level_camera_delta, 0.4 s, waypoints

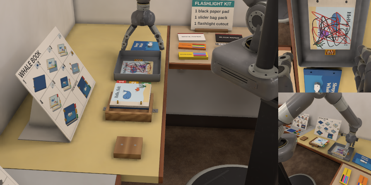R 11 710 1607, -2 100 -7, -99 -1 11, 152, tips 0 -92 176, 30 90 178, 0 90 178, -30 89 178. Base. Camera 804, -1 52 85, 100 1 0

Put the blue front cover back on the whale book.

R515508617499501501499t500500500i500499500m500499500r500499500 B500500500
